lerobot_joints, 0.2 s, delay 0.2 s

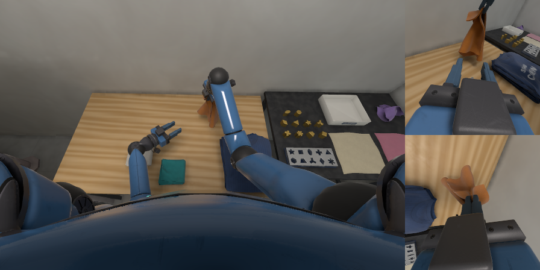R joints -18 28 89 0 -95 -100, 640 -33 1106, 37 12 -92, 81 45 38, 5. L joints 17 -9 94 78 -65 -89, 506 141 1024, 65 -73 -22, -74 -67 0, 46. Torso joints 836. Base. Head 0 63. Camera 93 0 1742, 46 0 -89, 0 -100 0
{"right_j1.pos": -18.1, "right_j2.pos": 28.1, "right_j3.pos": 89.5, "right_j4.pos": -0.3, "right_j5.pos": -94.7, "right_j6.pos": -100.0, "right_grip.pos": 5, "left_j1.pos": 17.3, "left_j2.pos": -9.0, "left_j3.pos": 94.4, "left_j4.pos": 78.2, "left_j5.pos": -64.9, "left_j6.pos": -89.5, "left_grip.pos": 48, "t1.pos": 836.0, "forward.pos": 0.0, "left.pos": 0.0, "turn_left.pos": 0.0, "pan.pos": 0.1, "tilt.pos": 62.9}

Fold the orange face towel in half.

{"right_j1.pos": -19.6, "right_j2.pos": 28.0, "right_j3.pos": 90.5, "right_j4.pos": -0.3, "right_j5.pos": -95.1, "right_j6.pos": -102.0, "right_grip.pos": 0, "left_j1.pos": 17.7, "left_j2.pos": -9.3, "left_j3.pos": 93.4, "left_j4.pos": 79.3, "left_j5.pos": -65.1, "left_j6.pos": -91.3, "left_grip.pos": 48, "t1.pos": 836.0, "forward.pos": 0.0, "left.pos": 0.0, "turn_left.pos": 0.0, "pan.pos": 0.1, "tilt.pos": 62.9}
